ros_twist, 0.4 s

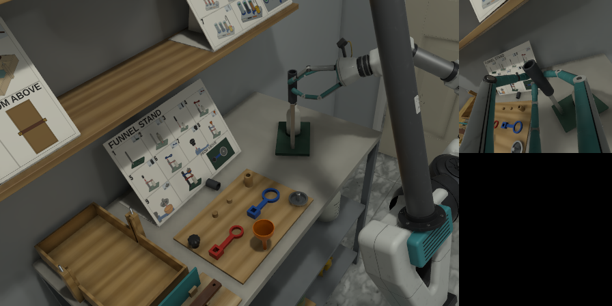R 629 -227 277, 81 46 -36, -1 -61 -79, 28, tips 0 -19 198, 23 13 200, -14 6 198. Base. Camera -93 604 925, 62 -47 -64, -67 -74 -10

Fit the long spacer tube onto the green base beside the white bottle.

twist: {linear: {x: 0.000, y: 0.001, z: -0.024}, angular: {x: 0.00, y: 0.00, z: 0.00}}
gripper: {position: 0.013}
thumb: {thumb_x: 0.000, thumb_y: 0.000, thumb_z: 0.000}
index: {index_x: 0.000, index_y: -0.003, index_z: -0.002}
middle: {middle_x: 0.001, middle_y: 0.003, middle_z: 0.000}
cmd_vel: {linear: {x: 0.000, y: 0.000}, angular: {z: 0.000}}
